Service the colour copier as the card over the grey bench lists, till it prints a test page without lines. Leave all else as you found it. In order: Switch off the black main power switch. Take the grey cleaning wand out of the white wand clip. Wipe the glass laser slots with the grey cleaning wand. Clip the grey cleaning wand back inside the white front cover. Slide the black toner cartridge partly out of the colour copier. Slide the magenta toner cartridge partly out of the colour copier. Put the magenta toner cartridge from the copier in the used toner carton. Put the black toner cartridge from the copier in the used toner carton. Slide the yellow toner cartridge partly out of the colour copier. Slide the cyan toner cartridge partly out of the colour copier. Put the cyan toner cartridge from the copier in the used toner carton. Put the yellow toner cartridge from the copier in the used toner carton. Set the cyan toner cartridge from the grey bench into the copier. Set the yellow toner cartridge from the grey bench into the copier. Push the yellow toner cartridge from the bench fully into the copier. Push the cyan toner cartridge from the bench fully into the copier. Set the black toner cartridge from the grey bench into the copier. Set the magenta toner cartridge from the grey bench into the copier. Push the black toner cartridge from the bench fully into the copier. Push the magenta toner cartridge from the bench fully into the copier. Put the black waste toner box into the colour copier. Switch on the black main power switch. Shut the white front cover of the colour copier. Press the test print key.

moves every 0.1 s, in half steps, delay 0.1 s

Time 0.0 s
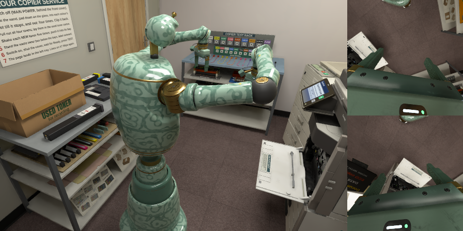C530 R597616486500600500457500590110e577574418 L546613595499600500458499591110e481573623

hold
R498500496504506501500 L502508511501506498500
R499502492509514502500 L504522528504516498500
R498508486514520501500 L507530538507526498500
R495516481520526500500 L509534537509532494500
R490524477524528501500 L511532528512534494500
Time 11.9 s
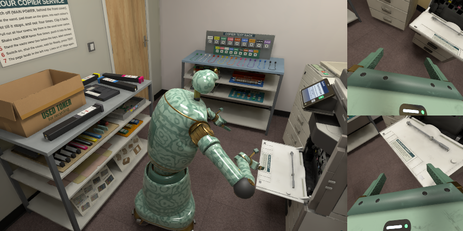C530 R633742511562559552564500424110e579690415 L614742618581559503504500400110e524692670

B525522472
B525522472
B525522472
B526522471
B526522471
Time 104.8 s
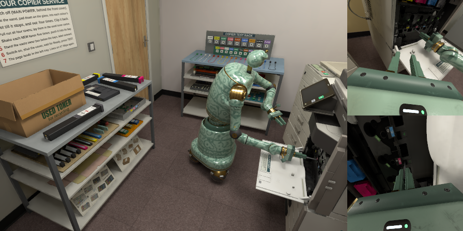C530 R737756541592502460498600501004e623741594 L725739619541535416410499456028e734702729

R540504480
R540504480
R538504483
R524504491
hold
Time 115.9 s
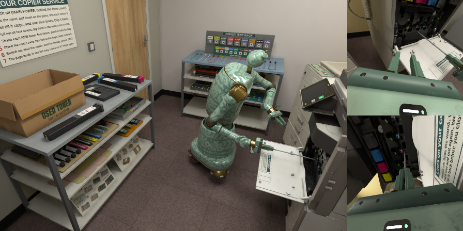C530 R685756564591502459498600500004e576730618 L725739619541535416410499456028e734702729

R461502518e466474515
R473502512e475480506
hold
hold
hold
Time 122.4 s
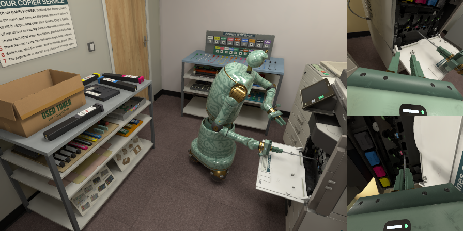C530 R699756557591502459498600501004e588737611 L725739619541535416410499456028e734702729

R457504517
R457504517
R458502519e457476510
R457502520e458474509
R457504520
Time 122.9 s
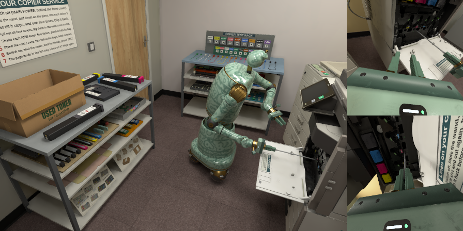C530 R688756562591502459498600500004e579732616 L725739619541535416410499456028e734702729

R458502519
R458502519
R461502518
R474502511
R489502504
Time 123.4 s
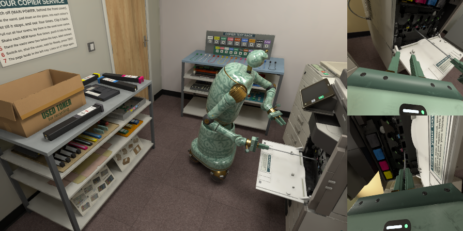C530 R678756567591502460498600500004e571726621 L725739619541535416410499456028e734702729

hold
hold
R516504492
R534504485
R542502481
R541502483
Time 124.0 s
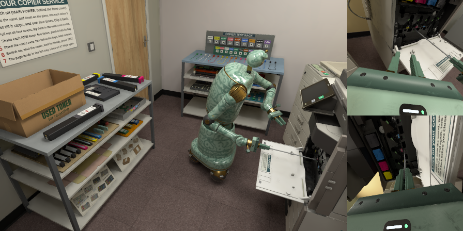C530 R681756565591502460498600500004e573727620 L725739619541535416410499456028e734702729

R539502482
R539504482
R541504483
R541504483
R541504483
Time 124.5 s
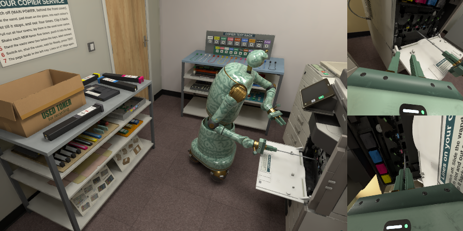C530 R693756560591502459498600500004e582733615 L725739619541535416410499456028e734702729

R539502482
R539504482
R541504483
R541504483
R539504482
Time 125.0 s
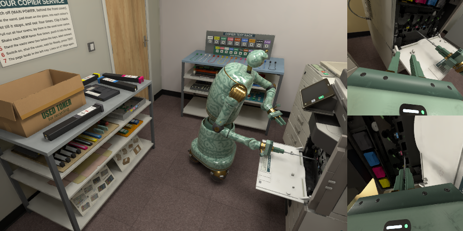C530 R704756555591502459498600500004e591738609 L725739619541535416410499456028e734702729

R539504482
R539504482
R541504483
R541504483
R541504483
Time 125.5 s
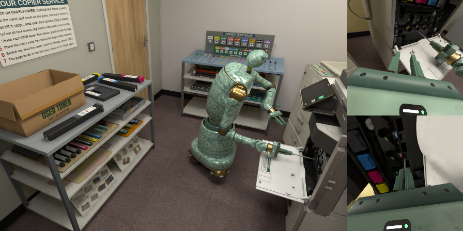C530 R715756550591502459498600500004e601741604 L725739619541535416410499456028e734702729

R541504483
R539504482
R539504482
R539504482
R541504483
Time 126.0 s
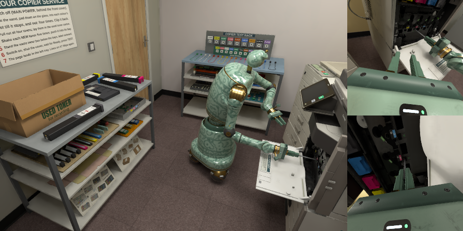C530 R726756546591502459498600501004e612742599 L725739619541535416410499456028e734702729

R541504483
R541504483
R541504483
R542504481
R542504481
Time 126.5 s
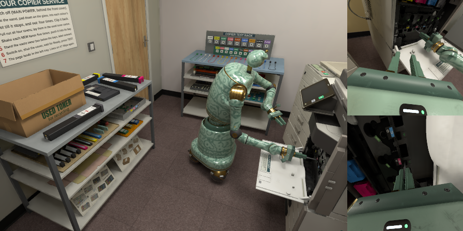C530 R737756541591502459498600501004e623741594 L725739619541535416410499456028e734702729

R539504482
R541504483
R538504483
R523504490
R508504496
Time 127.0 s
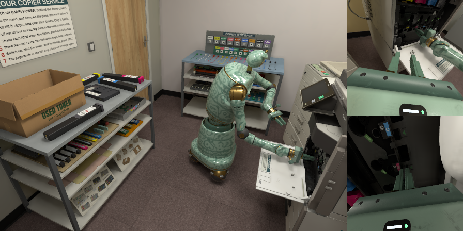C530 R748757536591502459498600501004e635738590 L725739619541535416410499456028e734702729

hold
hold
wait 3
R485504506
R465502516
R454504521
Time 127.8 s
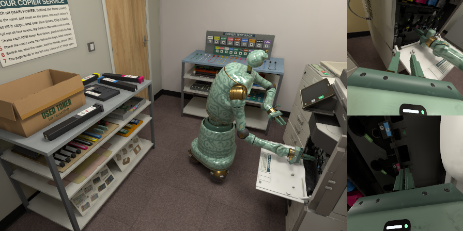C530 R746757537591502459498600501004e634738590 L726739619541535416410499456028e734702729

R455504519
R458504519
R458504519
R458504519
R458504519
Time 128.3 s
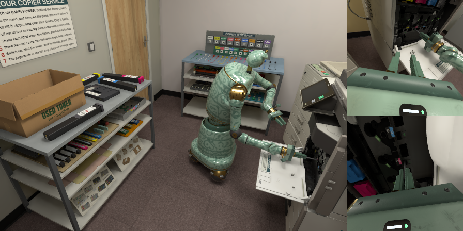C530 R734756542591502459498600501004e622741595 L725739619541535416410499456028e734702729

R458504519
R457504517
R457504517
R457504520
R457504520
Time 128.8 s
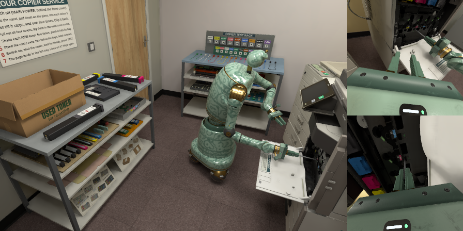C530 R723756547591502459498600501004e611742600 L725739619541535416410499456028e734702729

R458504519
R458504519
R458504519
R457502517
R457504517
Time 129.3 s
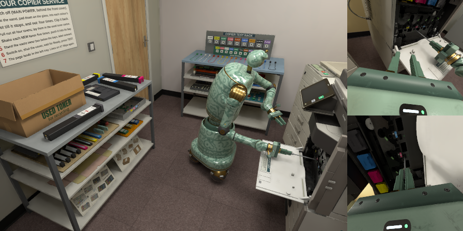C530 R713756552591502459498600501004e600740605 L725739619541535416410499456028e734702729

R455504519
R457504520
R458502519e454486508
R458502519e455484506
R458504519e457482510
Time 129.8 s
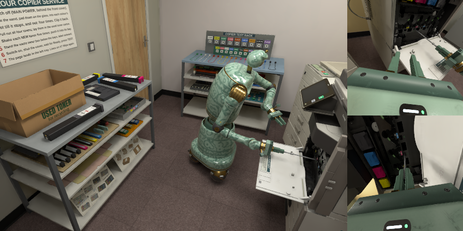C530 R701756556591502459498600500004e590738610 L725739619541535416410499456028e734703729

R458502519e459480514
R458502519e459480514
R457504520e461478515
R458504519e461478515
R458502519e462476514
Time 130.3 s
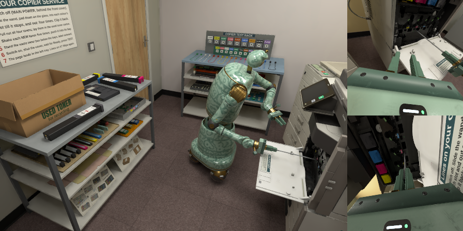C530 R691756561591502459498600500004e580733614 L725739619541535416410499456028e734702729

R458502519e462474514
R458502519e464474515
R457502517502500504500e465474516
R457502517500500500500e468474516
R454498521500500500500e469472517
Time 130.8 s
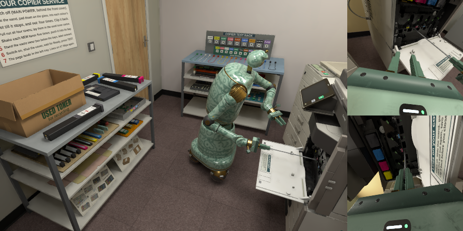C530 R680756566591501460499600500003e572727618 L725739619541535416410499456028e734703729

R455498526500500500500e469470521
R472498544e482476534
R494498564e499484547
R518498576e513492555
R532498577e523498553
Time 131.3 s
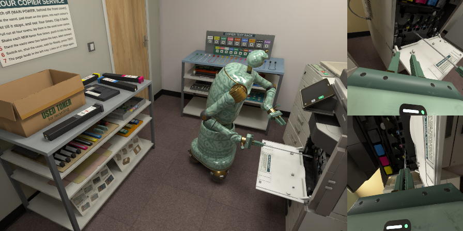C530 R673756578591501459499600500003e566720627 L725739619541535416410499456028e734703729

R542498554e526508532
R542498524e524518505
R528500509e514514495
Re504504495 L500498500
hold
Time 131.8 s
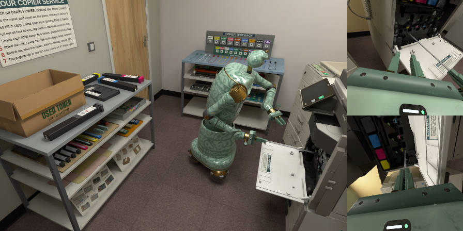C530 R682756588591501459499600500003e572722634 L726739619541535416410499456028e734703729

hold
hold
hold
R502496497
R505494494
R508496493
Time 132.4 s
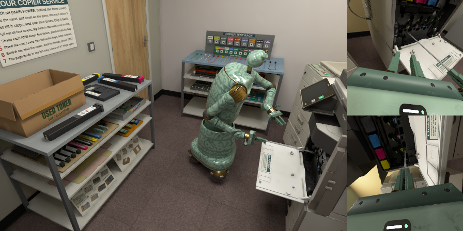C530 R682756588591501459499600500003e572723634 L725739619541535416410499456028e734702729

R509498494
R508496496
R506494499
R508494496
R512496494
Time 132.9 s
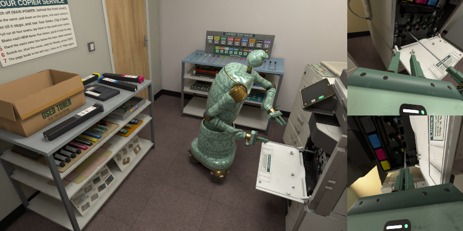C530 R684755586591501459499600500003e574724633 L725739619541535416410499456028e734702729

R508498496
hold
hold
hold
Re495502486
Re491504478
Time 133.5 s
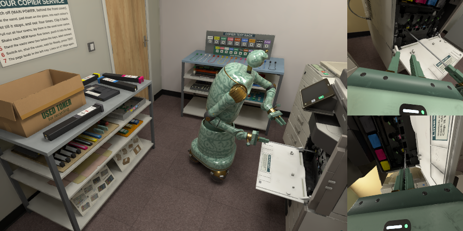C530 R686755586591501459499600500003e575725633 L725739619541535416410499456028e734702729

Re493504477
R503502500
R507508500502502504500
R515508496502502507500
R524506491502500507500
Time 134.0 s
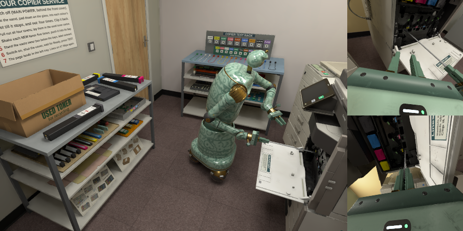C530 R687755586591502459498600501003e574726629 L725739619541535416410499456028e734703729

R531504486
R538504483
R538504483
R539504482
R539504482e534518491
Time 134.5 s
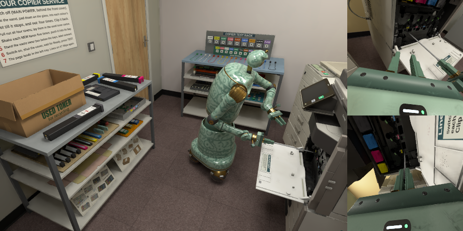C530 R696756582591502459498600501004e582731628 L725739619541535416410499456028e734703729

R541502483e534518491
R539502485502500507500e535516494
R541504483e538516493
R539502482e539514495
R539502482e540514497
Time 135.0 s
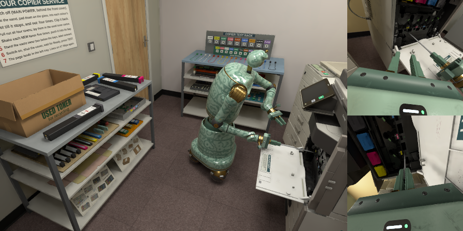C530 R707756577591502459498600501004e592736623 L725739619541535416410499456028e734702729

R541504483e542512501
R541504483e543510503
R539502482e543510503
R538502483
R541504483
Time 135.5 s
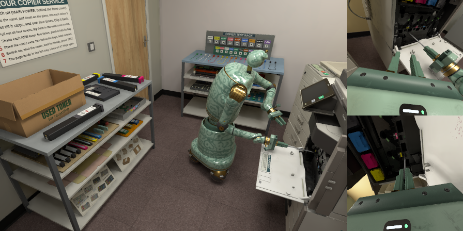C530 R718756572591502459498600501004e602740620 L725739619541535416410499456028e734702729

R541502483
R541502483
R541504483
R539504482
R539502482
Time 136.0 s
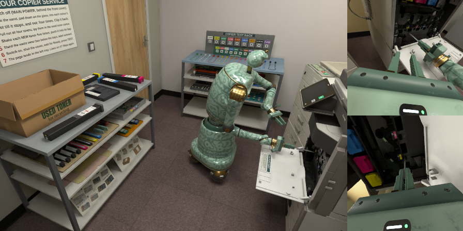C530 R729756567591502459498600501004e613742616 L725739619541535416410499456028e734703729

R540502480
R541504483
R541504483
R541504483
R542502481
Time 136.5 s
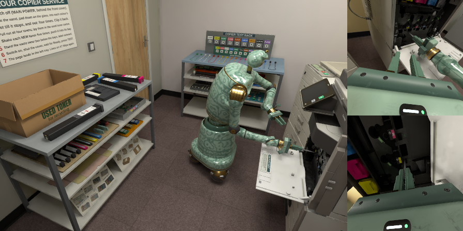C530 R740756562591502458498600501004e624742611 L725739619541535416410499456028e734703729

R542502481
R539504482
R539504482
R541502483
R541502483
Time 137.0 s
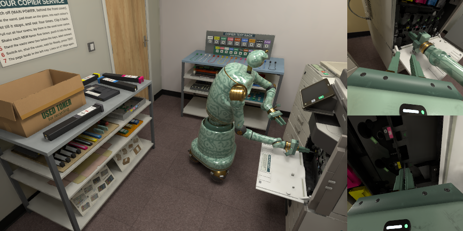C530 R751756557591502459498600501004e635740605 L725739619541535416410499456028e734703729

R531504486
hold
hold
hold
R504502498
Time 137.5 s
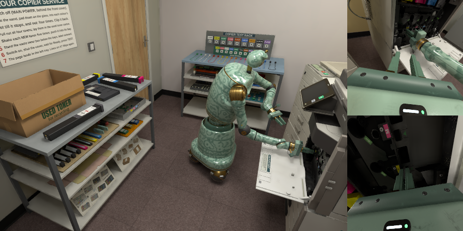C530 R756756555591502459498600501004e641739602 L725739619541535416410499456028e734703729

R485502506
R465502516
R454504521
R455504519
R457504517
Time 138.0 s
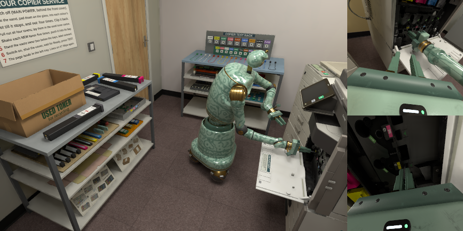C530 R751756557591503459498600501004e635740606 L725739619541535416410499456028e734703729

R458502516
R459504517
R458504519
R455504519
R457504517
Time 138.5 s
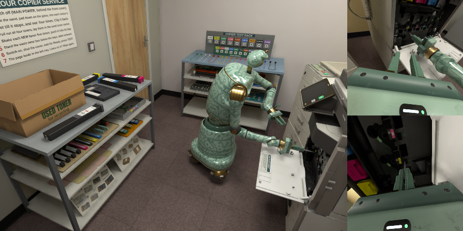C530 R740756562591502459498600501004e624742612 L725739619541535416410499456028e734703729

R458504519
R458502519
R458502519
R457504517
R457504517
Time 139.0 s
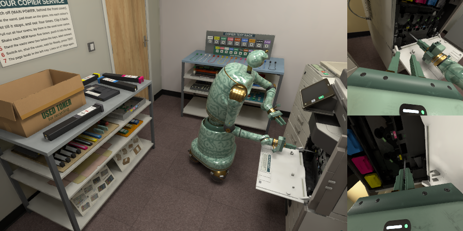C530 R729756567591502459498600501004e613742617 L725739619541535416410499456028e734703729

R458502519
R458502519
R457504517
R457504517
R458502519
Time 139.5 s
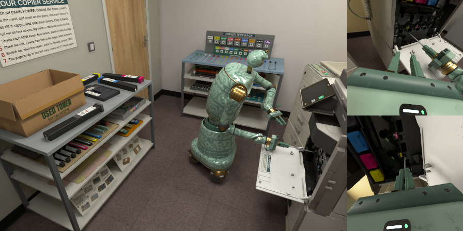C530 R718756572591502459498600501004e602740620 L725739619541535416410499456028e734703729

R458502519
R457504517
R455504519
R458502519e457482510
R458502519e458480509
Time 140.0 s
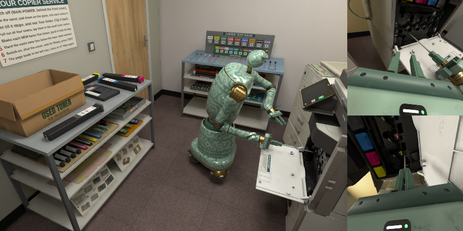C530 R707756577591502459498600501004e591736623 L725739619541535416410499456028e734703729

R457504520e461478515
R458502519e463478519
R458502519e463476519
R457502517e462474517
R457504517e462474517
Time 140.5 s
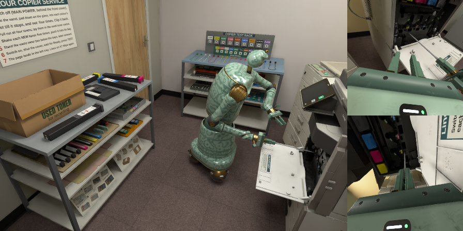C530 R696756582591502459498600501004e580731623 L725739619541535416410499456028e734702729

R458504519e464474515
R461502518502500504500e465474513
R473500512
hold
R497502500
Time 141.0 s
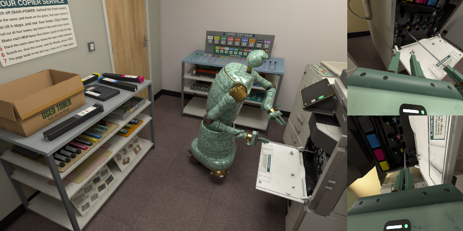C530 R686756586591502459498600500003e572726624 L725739619541535416410499456028e734702729

hold
R501502498
R516502492502500507500
R534502485
R542504481
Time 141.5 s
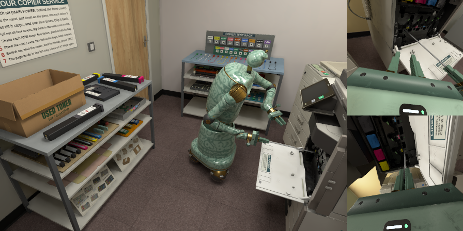C530 R688756585591502459498600500004e573727624 L725739619541535416410499456028e734702729

R542504481
R539502482
R538502483
R541504483
R541504483504500505500
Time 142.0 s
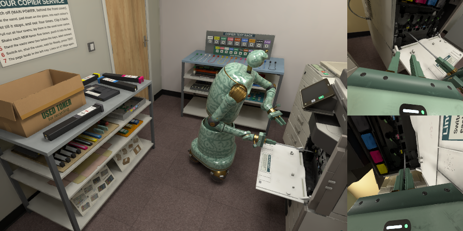C530 R699756580591502459498600501004e583733623 L725739619541535416410499456028e734702729

R539502482
R539502482
R541504483
R541504483
R539502482
